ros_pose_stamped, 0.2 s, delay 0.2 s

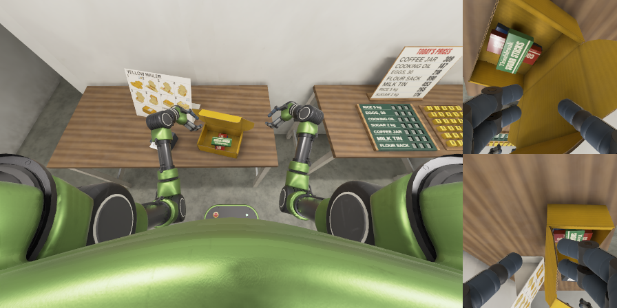R 598 -205 230, 19 57 -80, -98 18 -10, 34, tips 0 -26 146, 12 25 146, -12 25 147. L 580 181 230, 23 -55 -80, 96 26 10, 34, tips 0 26 145, 12 -25 147, -12 -25 147. Base. Head 0 66. Camera 94 0 910, 40 0 -91, 0 -100 0
right_pose: {position: {x: 0.5983, y: -0.2047, z: 0.2295}, orientation: {x: -0.619, y: 0.720, z: 0.162, w: 0.269}}
right_gripper: {position: 0.0341}
right_thumb: {thumb_x: 0.0000, thumb_y: -0.0261, thumb_z: 0.1456}
right_index: {index_x: 0.0115, index_y: 0.0253, index_z: 0.1463}
right_middle: {middle_x: -0.0115, middle_y: 0.0249, middle_z: 0.1468}
left_pose: {position: {x: 0.5803, y: 0.1809, z: 0.2295}, orientation: {x: 0.588, y: 0.746, z: -0.151, w: 0.275}}
left_gripper: {position: 0.0344}
left_thumb: {thumb_x: 0.0000, thumb_y: 0.0264, thumb_z: 0.1451}
left_index: {index_x: 0.0115, index_y: -0.0249, index_z: 0.1466}
left_middle: {middle_x: -0.0115, middle_y: -0.0253, middle_z: 0.1466}
base: {forward: 0.0000, left: 0.0000, turn_left: 0.000}
head: {pan: 0.001, tilt: 1.152}

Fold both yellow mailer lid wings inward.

right_pose: {position: {x: 0.5981, y: -0.2075, z: 0.2300}, orientation: {x: -0.621, y: 0.718, z: 0.162, w: 0.269}}
right_gripper: {position: 0.0343}
right_thumb: {thumb_x: 0.0000, thumb_y: -0.0262, thumb_z: 0.1456}
right_index: {index_x: 0.0115, index_y: 0.0254, index_z: 0.1462}
right_middle: {middle_x: -0.0115, middle_y: 0.0247, middle_z: 0.1461}
left_pose: {position: {x: 0.5777, y: 0.1774, z: 0.2305}, orientation: {x: 0.586, y: 0.746, z: -0.148, w: 0.279}}
left_gripper: {position: 0.0346}
left_thumb: {thumb_x: 0.0000, thumb_y: 0.0262, thumb_z: 0.1456}
left_index: {index_x: 0.0115, index_y: -0.0251, index_z: 0.1465}
left_middle: {middle_x: -0.0115, middle_y: -0.0254, middle_z: 0.1466}
base: {forward: 0.0004, left: 0.0053, turn_left: -0.007}
